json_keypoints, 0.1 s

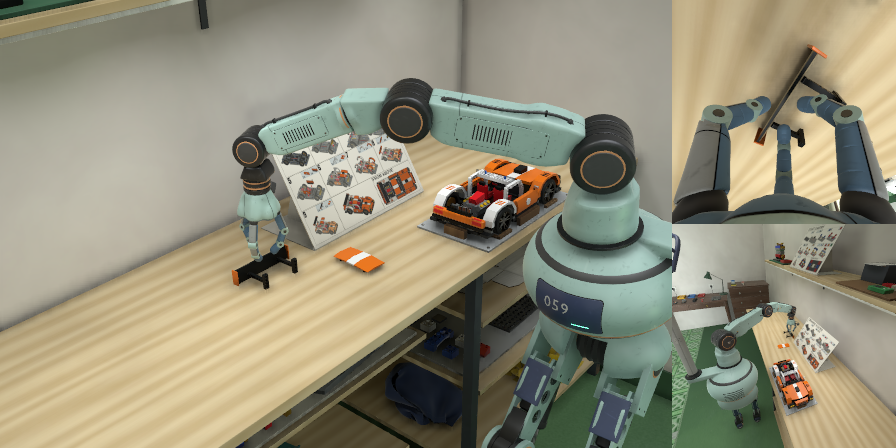R 318 -617 55, 1 -2 -100, 0 100 -2, 36, tips 0 -26 147, 22 13 146, -22 13 147. Base. Camera 1339 641 928, -63 -63 -45, -69 72 -5
{"arm": {"points": [317.2, -614.1, 175.0, 318.1, -644.4, 55.6, 318.3, -588.8, 54.4], "thumb": [0.0, -25.9, 146.8], "index": [22.1, 12.8, 146.5], "middle": [-22.4, 12.9, 146.5]}, "base": [0.0, 0.0, 0.000]}

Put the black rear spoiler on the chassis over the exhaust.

{"arm": {"points": [317.3, -613.9, 157.8, 318.2, -639.8, 38.3, 318.3, -593.3, 37.3], "thumb": [0.0, -19.9, 146.8], "index": [18.1, 10.9, 146.4], "middle": [-18.4, 10.9, 146.5]}}
